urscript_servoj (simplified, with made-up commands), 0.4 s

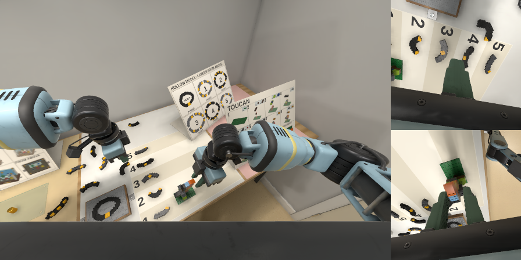R joints 80 28 -80 119 -105 78 152, 338 -7 119, -10 35 -93, -92 -40 -5, 24. L joints 119 55 -112 122 88 -76 -172, 398 251 163, 1 1 -100, 85 52 1, 0. Torso joints 475. Base. Head 0 48. Camera 145 -1 593, 67 0 -74, 0 -100 0
right: servoj([1.4045, 0.4903, -1.3979, 2.0689, -1.8374, 1.3611, 2.6609])
right: rq_move(200)
left: servoj([2.0717, 0.9630, -1.9562, 2.1339, 1.5379, -1.3297, -3.0076])
left: rq_move(255)
set_torso([0.475])
set_base([0.000, 0.000, 0.0000])
set_head([-0.0009, 0.8373])

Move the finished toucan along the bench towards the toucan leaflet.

right: servoj([1.5593, 0.1366, -1.5191, 1.9219, -1.8547, 1.6568, 2.8013])
right: rq_move(185)
left: servoj([2.0707, 0.9628, -1.9543, 2.1338, 1.5383, -1.3328, -3.0069])
